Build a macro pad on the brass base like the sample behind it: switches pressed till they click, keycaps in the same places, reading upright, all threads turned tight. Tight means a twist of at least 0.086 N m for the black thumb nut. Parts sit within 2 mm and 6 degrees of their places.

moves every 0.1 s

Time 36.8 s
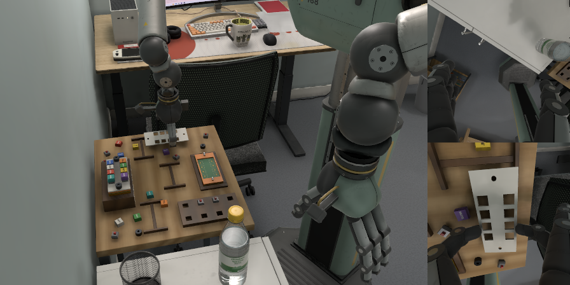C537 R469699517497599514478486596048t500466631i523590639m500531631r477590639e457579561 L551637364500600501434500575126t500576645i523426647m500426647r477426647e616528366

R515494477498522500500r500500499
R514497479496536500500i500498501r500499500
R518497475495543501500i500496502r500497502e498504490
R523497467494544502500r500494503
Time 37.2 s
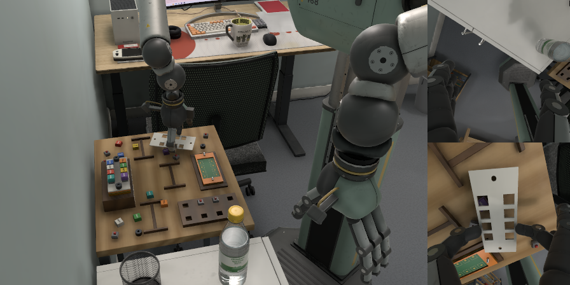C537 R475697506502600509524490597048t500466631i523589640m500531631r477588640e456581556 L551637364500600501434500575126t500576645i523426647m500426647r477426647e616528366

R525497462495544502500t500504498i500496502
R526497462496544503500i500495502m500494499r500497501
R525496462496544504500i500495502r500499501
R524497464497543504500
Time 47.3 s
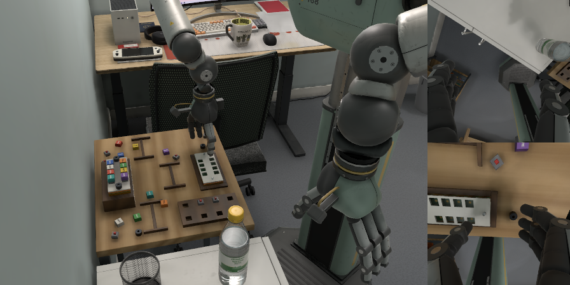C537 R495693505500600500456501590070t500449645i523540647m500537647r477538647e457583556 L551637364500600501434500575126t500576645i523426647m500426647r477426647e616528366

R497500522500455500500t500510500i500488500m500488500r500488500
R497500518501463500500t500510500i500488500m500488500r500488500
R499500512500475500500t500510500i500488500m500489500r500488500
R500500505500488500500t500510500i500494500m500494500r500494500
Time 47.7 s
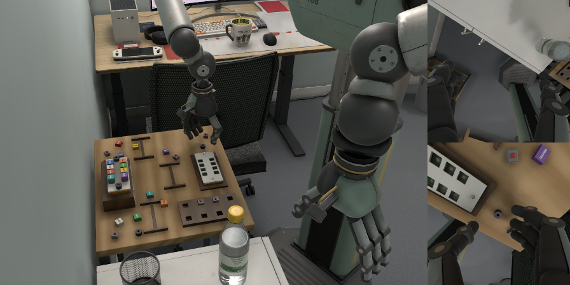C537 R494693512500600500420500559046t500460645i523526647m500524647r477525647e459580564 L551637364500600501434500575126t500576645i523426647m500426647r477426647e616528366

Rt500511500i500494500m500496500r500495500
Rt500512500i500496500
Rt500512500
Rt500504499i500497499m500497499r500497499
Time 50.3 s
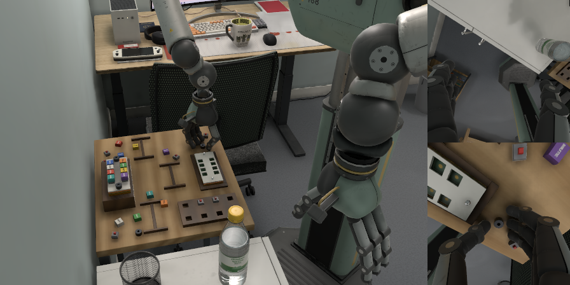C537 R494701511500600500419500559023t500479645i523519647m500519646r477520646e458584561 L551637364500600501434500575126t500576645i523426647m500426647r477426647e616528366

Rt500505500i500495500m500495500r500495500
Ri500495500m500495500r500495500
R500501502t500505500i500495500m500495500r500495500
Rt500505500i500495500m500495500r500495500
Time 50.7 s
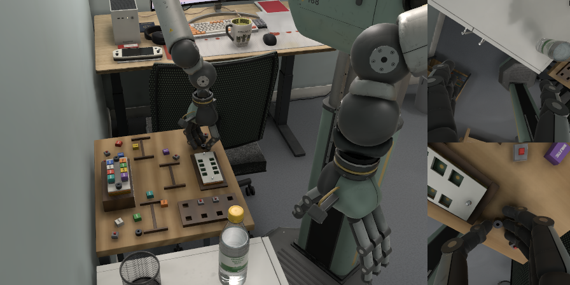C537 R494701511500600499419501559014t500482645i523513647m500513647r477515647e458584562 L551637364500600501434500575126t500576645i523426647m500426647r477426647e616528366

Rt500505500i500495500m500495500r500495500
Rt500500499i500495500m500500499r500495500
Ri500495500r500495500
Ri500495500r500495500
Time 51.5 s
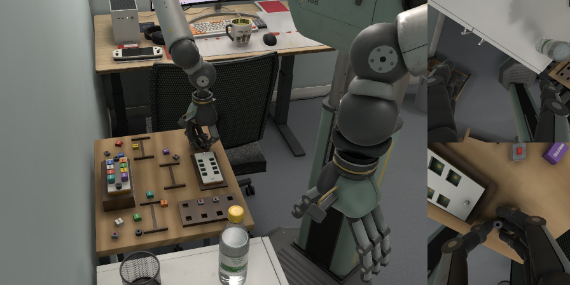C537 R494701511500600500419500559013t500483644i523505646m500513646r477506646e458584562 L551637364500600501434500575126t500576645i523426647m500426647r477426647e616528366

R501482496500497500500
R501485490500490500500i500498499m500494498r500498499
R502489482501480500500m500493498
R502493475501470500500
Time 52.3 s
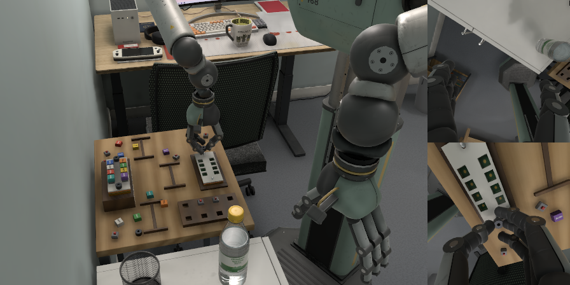C537 R495693497500600500400500506011t500485644i523503645m500513647r477504645e454581547 L551637364500600501434500575126t500576645i523426647m500426647r477426647e616528366

hold
hold
hold
R501504500
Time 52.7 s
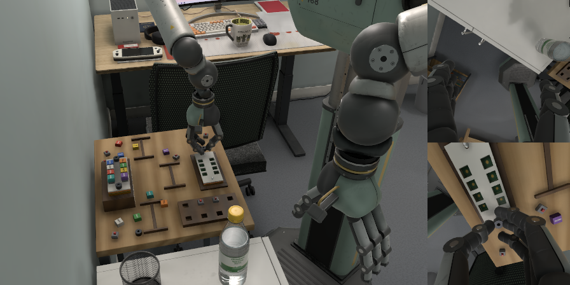C537 R495693497500600500400500505011t500485644i523503645m500513647r477504645e454582546 L551637364500600501434500575126t500576645i523426647m500426647r477426647e616528366

R502507499
R502507500
R501505501
hold
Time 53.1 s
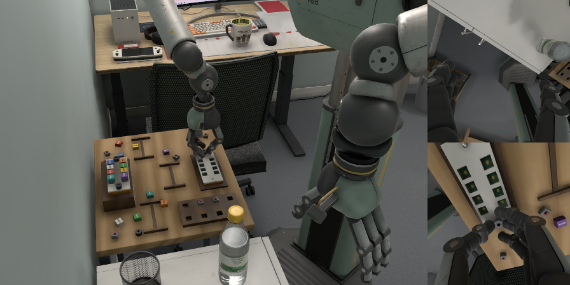C537 R495696497500600500400500505011t500485644i523503645m500513647r477504645e455583546 L551637364500600501434500575126t500576645i523426647m500426647r477426647e616528366

hold
hold
R501500500499516500500e500499500
R501500501499533500500
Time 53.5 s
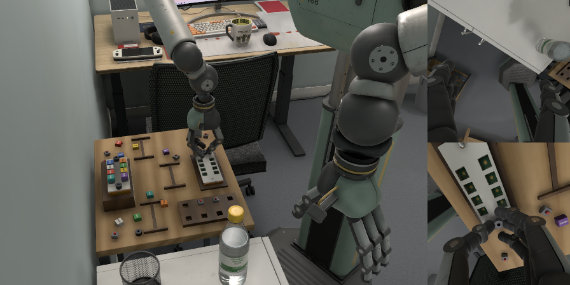C537 R495696497500600500401500515011t500485644i523503645m500513647r477504645e455583546 L551637364500600501434500575126t500576645i523426647m500426647r477426647e616528366

R500499501500545500500
R500499501500552500500
R501500501500555500500
R501500501500555500500m500493497
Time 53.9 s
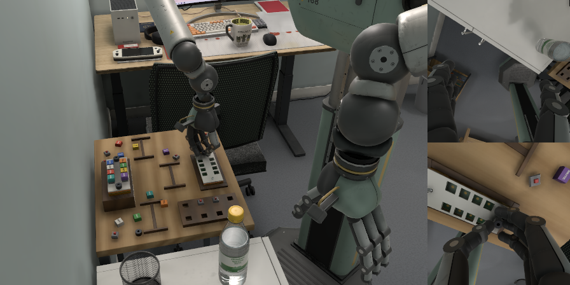C537 R495696497500600500437500577011t500484644i523503645m500513647r477504645e456586549 L551637364500600501434500575126t500576645i523426647m500426647r477426647e616528366

R501500501500556500500e502504501
R501500501500555501500
R501500501500556501500
R501500501500556500500
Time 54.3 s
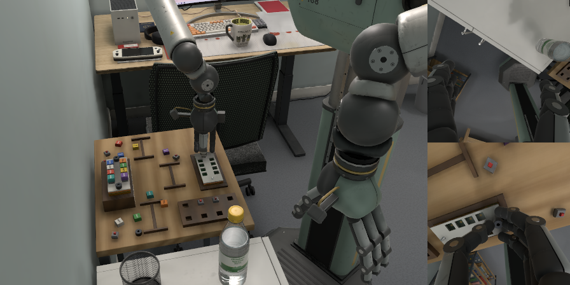C537 R495696497500600500515500599011t500484644i523503645m500513647r477504645e457588550 L551637364500600501434500575126t500576645i523426647m500426647r477426647e616528366

R501500501500555500500
R501500501500555500500e501503502
R501499501500556500500
R501500501500556500500
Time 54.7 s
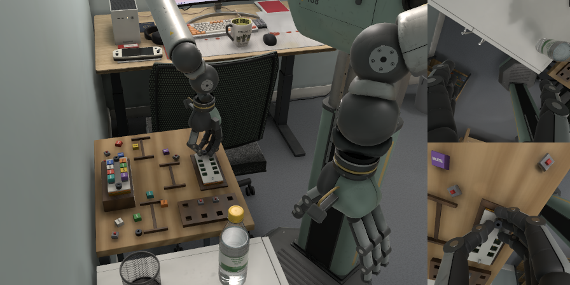C537 R495696497500600500583500556011t500484644i523503645m500512646r477504645e458590552 L551637364500600501434500575126t500576645i523426647m500426647r477426647e616528366

R501500501500556501500
R501499501500555501500e501504501
R501500501500556500500
R501500501500556500500
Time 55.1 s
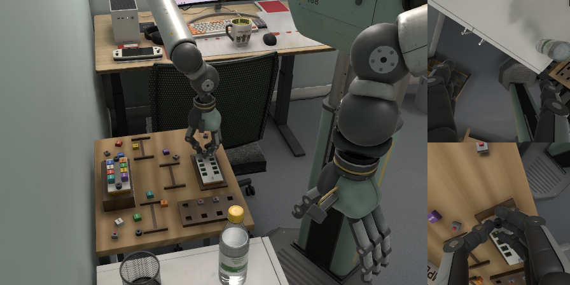C537 R495696497500600500597500476011t500484644i523503645m500513646r477504645e459592553 L551637364500600501434500575126t500576645i523426647m500426647r477426647e616528366

R501499501500556500500
R501499501500556500500e501502502
R501500501500556500500
R501500501500556501500
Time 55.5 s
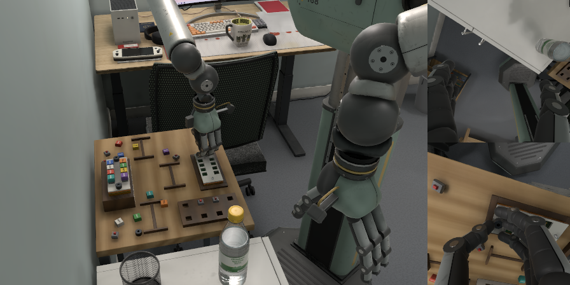C537 R495696497500600500547500412011t500484644i523503645m500513646r477504645e460594554 L551637364500600501434500575126t500576645i523426647m500426647r477426647e616528366

R501500501500555501500
R501499501499555500500e502502503
R501499501499556500500
R501500501500555500500m500492497
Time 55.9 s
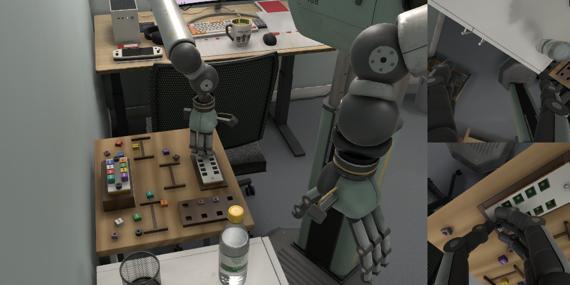C537 R495696497500600500467500406011t500485644i523503645m500513647r477504645e461596556 L551637364500600501434500575126t500576645i523426647m500426647r477426647e616528366

R501500501500549500500
R501499500500540500500
R501499501500523500500
R501500501500508500500
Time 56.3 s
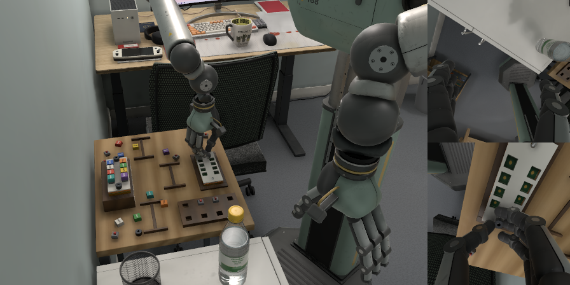C537 R495696497500600500421500438011t500485644i523503645m500513647r477504645e462597557 L551637364500600501434500575126t500576645i523426647m500426647r477426647e616528366

hold
Rm500491497
Rt500503499m500493498
R501499501500499500500t500501500m500498499
R501499501500496500500t500499500m500501500
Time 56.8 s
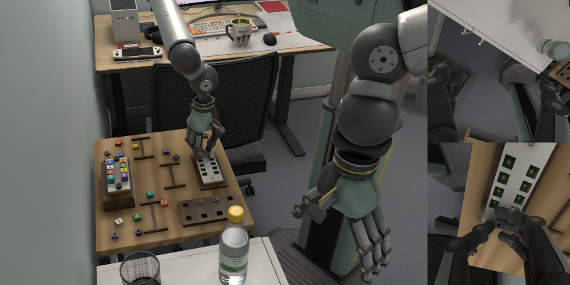C537 R495696497500600500421500439011t500485644i523503645m500514647r477504645e462597557 L551637364500600501434500575126t500576645i523426647m500426647r477426647e616528366

R501500500500490500500i500501500r500501500
R501500500500481500500t500499500i500502500r500502500e497497496
R501498500500466500500t500498500m500501500
R501497500500452500500t500496500i500504500m500503500r500504500
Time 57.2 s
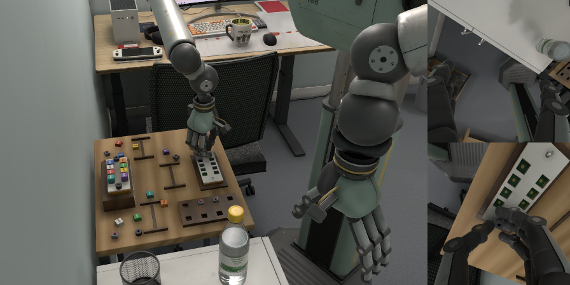C537 R495696497500600500442501418014t500484644i523504645m500516647r477506645e461596556 L551637364500600501434500575126t500576645i523426647m500426647r477426647e616528366

R501498500500445500500t500496500i500504500m500504499r500504500
R500499500499444500500i500505501r500505501e497494496
R500500501500443500500i500508501m500501500r500508501
R500499501500443500500t500500501i500509501r500508501
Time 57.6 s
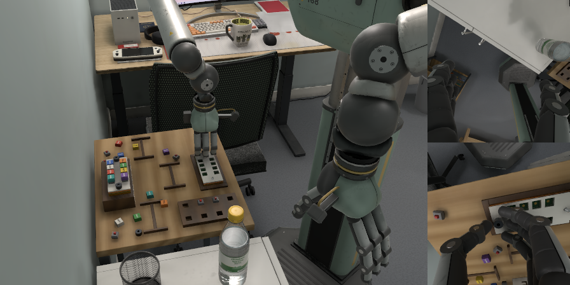C537 R495696497500600500522500402021t500480644i523510645m500519646r477511645e460594555 L551637364500600501434500575126t500576645i523426647m500426647r477426647e616528366

R501499501500443500500i500508501m500499500
R501500501500444500500m500499500r500504501e497495496
R501500501500443500500
R501499500500444500500
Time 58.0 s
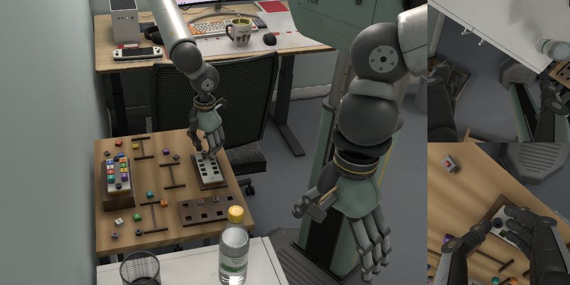C537 R495696497500600500588500452020t500480645i523517646m500518647r477517646e459593554 L551637364500600501434500575126t500576645i523426647m500426647r477426647e616528366

R501499501500444500500
R500499501500443500500e497494495
R500500502500443500500
R500499501500444500500
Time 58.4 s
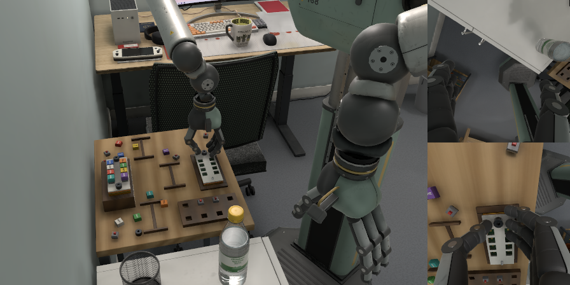C537 R495696497500600500594500534020t500480645i523517646m500518647r477518646e458591552 L551637364500600501434500575126t500576645i523426647m500426647r477426647e616528366

R501499501500444500500
R501499501500444500500e497493493
R500500501500443500500
R500500500500444500500
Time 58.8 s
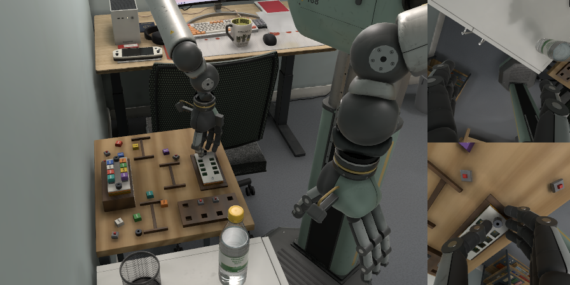C537 R495696497500600500537500593020t500480645i523517646m500518647r477518647e457588551 L551637364500600501434500575126t500576645i523426647m500426647r477426647e616528366

R500500500500444500500
R500499501500444500500
R500499501500443500500e497493493
R500499500500443500500
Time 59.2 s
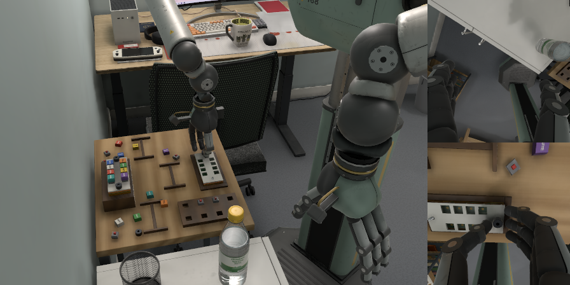C537 R495696497500600500456500590020t500480645i523517646m500518647r477518647e456586549 L551637364500600501434500575126t500576645i523426647m500426647r477426647e616528366

R500499500500443500500
R501499501500445500500
R501500501500451500500
R500501500500460500500e498495492
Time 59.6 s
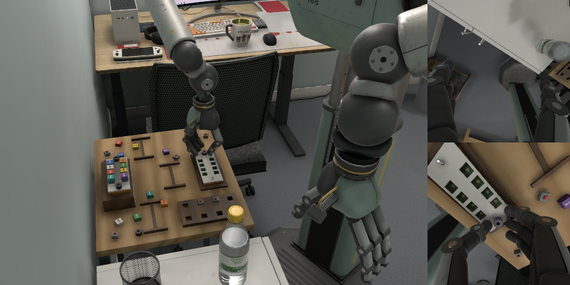C537 R495696497500600500405500530020t500480645i523517646m500518647r477518647e455584547 L551637364500600501434500575126t500576645i523426647m500426647r477426647e616528366

R500501500500476500500
hold
hold
hold
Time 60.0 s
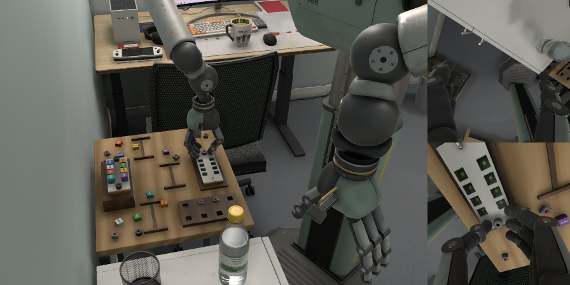C537 R495696497500600500400500510020t500480645i523517646m500518647r477518647e455583546 L551637364500600501434500575126t500576645i523426647m500426647r477426647e616528366

R501500501500502500500t500504499i500497500m500497500r500497500
R501500501500504500500t500506499i500496500m500495500r500495500
R500499501500510500500t500505500i500496500m500495500
R500499501500519500500t500503499i500499500m500499500r500499500
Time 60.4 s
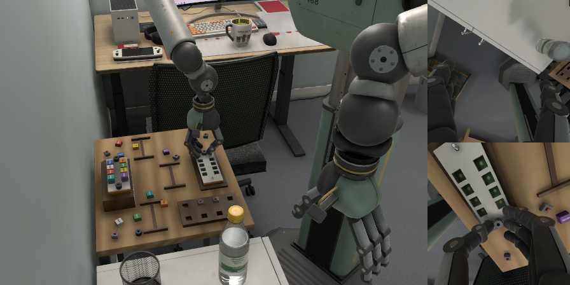C537 R495696497500600500402500517013t500484645i523514646m500515647r477514647e455584546 L551637364500600501434500575126t500576645i523426647m500426647r477426647e616528366

R501499501500535501500t500510496i500496498m500496498r500496498
R501500501500549501500t500516492i500493497m500493497r500493497
R501500501500555500500
R500500501500556500500t500515493i500495498m500491496e502505505
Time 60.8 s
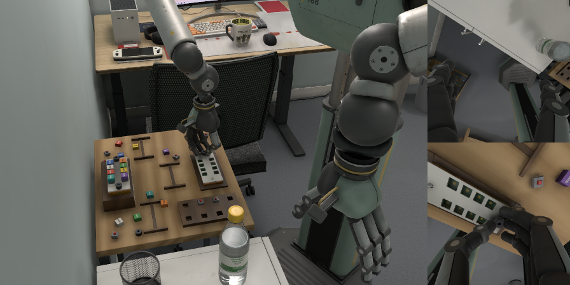C537 R495696497500600500432500574010t500487643i523509644m500515646r477508644e456586548 L551637364500600501434500575126t500576645i523426647m500426647r477426647e616528366

R500500502500557500500m500489496
R500500503500558501500t500514494i500497499m500487495r500497499e502505504
R500500503500557501500
R501500504500557500500t500513495
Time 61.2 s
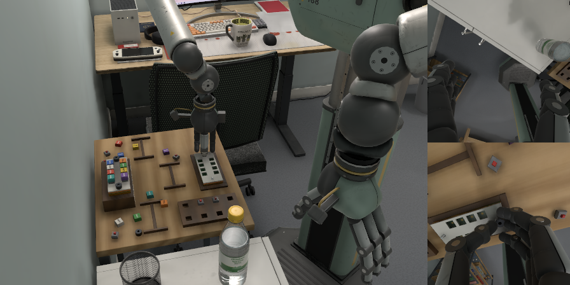C537 R495696497500600499511501599009t500489643i523506643m500516647r477505643e457588550 L551637364500600501434500575126t500576645i523426647m500426647r477426647e616528366

R501501504500557500500t500511495e502504503
R502501504501556500500t500508497i500501501m500488496r500501501e501505502
R502503504501557500500i500502501m500493498r500502501e502507501
R502503504500557499500t500506498e503506503
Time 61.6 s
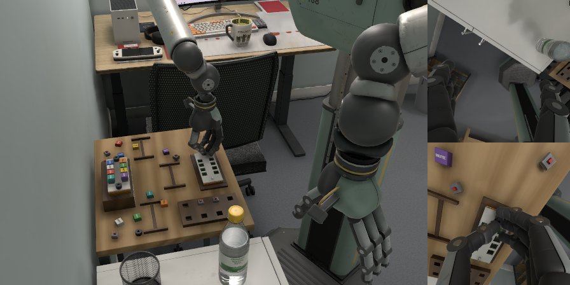C537 R495695496499600499582501557002t500492642i523506643m500512645r477505644e458590552 L551637364500600501434500575126t500576645i523426647m500426647r477426647e616528366

R502503504500557499500t500505499i500502501m500496499e502504503
R502503504501557499500t500504499r500502501
R503503504501556499500t500503499i500502501m500497499
R504504504500557499500t500501500i500502501r500502501
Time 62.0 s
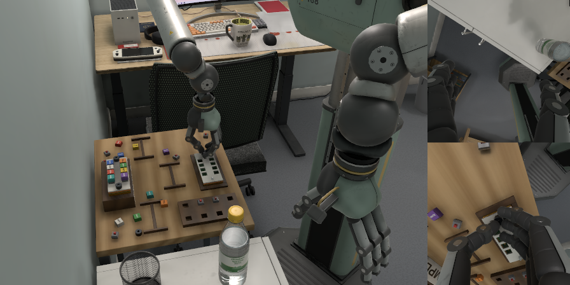C537 R495695496499600500597501476002t500492642i523507644m500512646r477507644e459592553 L551637364500600501434500575126t500576645i523426647m500426647r477426647e616528366

R504504504500557499500i500502501m500498500r500502501
R503503503501557499500t500500501i500502501r500502501e501505502
R504504503501557499500
R504504502500557499500
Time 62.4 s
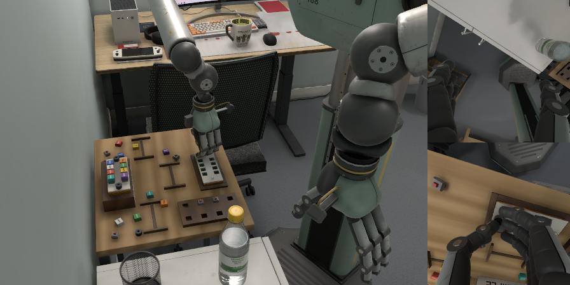C537 R494695497499600500546500411003t500492642i523509645m500512646r477509645e460594555 L551637364500600501434500575126t500576645i523426647m500426647r477426647e616528366

R504504502500557499500t500500501
R504504502500556499500t500499501e502504500
R504504501500557500500
R504504501500555500500t500498502i500501501m500499500
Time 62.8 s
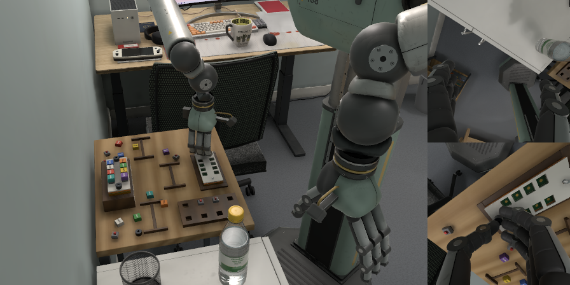C537 R494695497500600500464500407002t500492642i523510645m500512646r477509646e461596556 L551637364500600501434500575126t500576645i523426647m500426647r477426647e616528366

R504504500499550500500r500501501
R504503500499541500500t500497502
R503503499499524499500i500501500r500501500
R503504499t500496502m500499500r500501500
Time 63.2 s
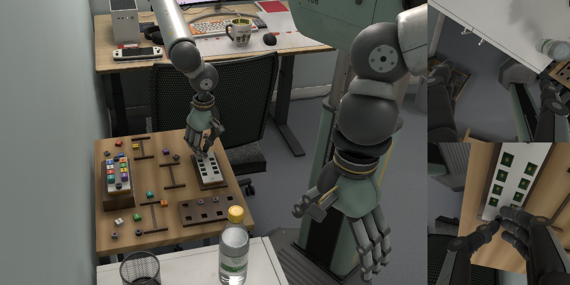C537 R495695498500600500418500442003t500492642i523511646m500513646r477510646e462597558 L551637364500600501434500575126t500576645i523426647m500426647r477426647e616528366

hold
R503503499500500500500
Rt500495502r500501500
hold
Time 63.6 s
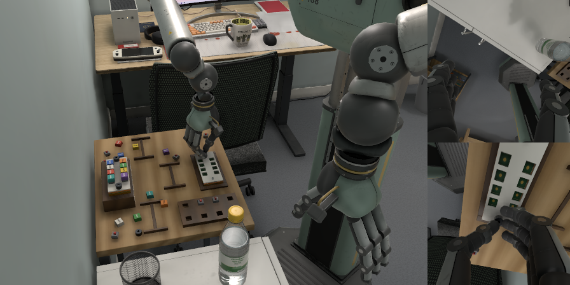C537 R495695498500600500417500444003t500492642i523511646m500513647r477511646e462597558 L551637364500600501434500575126t500576645i523426647m500426647r477426647e616528366

hold
R503503499500498500500t500494503i500502501m500501500r500502501
R503503499500495500500t500491503i500505501m500504500r500505501
R503503499499489499500t500489503i500507500m500505500r500506500
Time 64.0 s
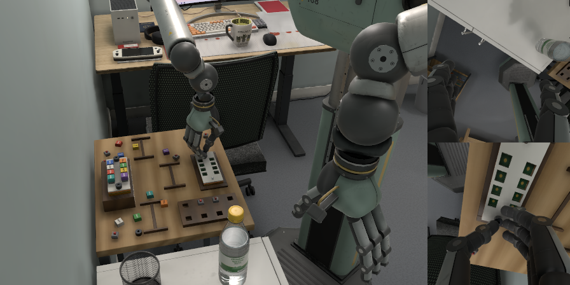C537 R495695497500600500419500441005t500491642i523513647m500514647r477513647e462597557 L551637364500600501434500575126t500576645i523426647m500426647r477426647e616528366

R503503500500480499500t500488503m500504500r500505500e498498498
R503503501500465500500t500487504i500503500
R502501501500451500500t500488503r500502500
R501498501500444500500t500496501
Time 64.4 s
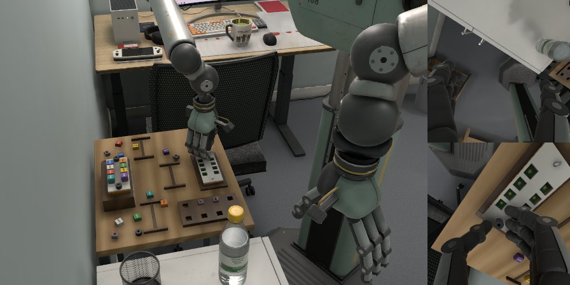C537 R495696497500600500456500410021t500479645i523518647m500518647r477518647e461597556 L551637364500600501434500575126t500576645i523426647m500426647r477426647e616528366

R501498501500443500500t500500499e496494495
R501499501500442500500t500502499
R501500500500443500500
R501500500500443500500t500501500
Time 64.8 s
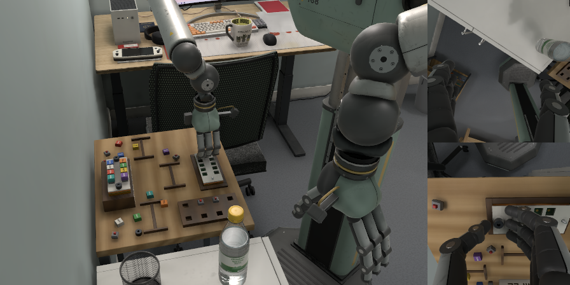C537 R496696497500600500539500408022t500479645i523518647m500518647r477518647e460595555 L551637364500600501434500575126t500576645i523426647m500426647r477426647e616528366

R501499501500443500500e497494495
R501499501500443499500
R501500501500444499500
R501500502500443500500
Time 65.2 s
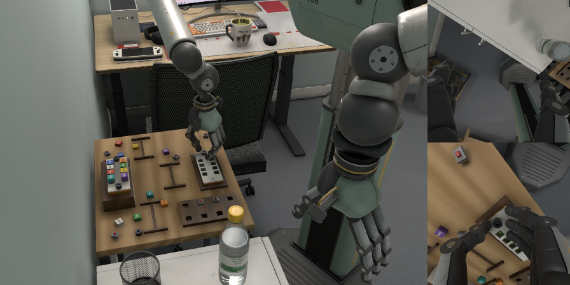C537 R496696497500600500595500469021t500479645i523518647m500518647r477518647e459593554 L551637364500600501434500575126t500576645i523426647m500426647r477426647e616528366

R500499501500443500500e497495493
R500499501500443500500
R501500501500444500500
R501500501500443500500
